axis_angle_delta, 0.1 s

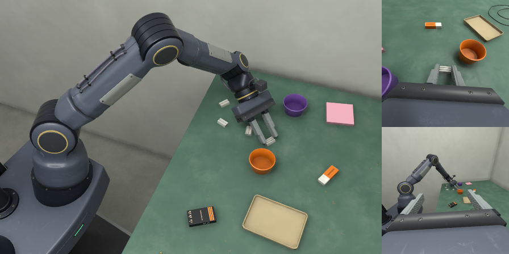R 471 -71 313, -22 97 -7, 97 22 -1, 110. L 473 554 19, 70 -33 -63, -43 -90 0, 30. Camera 697 -59 920, -38 47 -80, 83 54 -8

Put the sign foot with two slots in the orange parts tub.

right position: 0.0 0.0 0.0; rotation: 0.64 -0.77 -0.05 0.1
left position: 0.0 0.0 0.0; rotation: -0.59 0.81 0.01 0.1; gripper: 0.0
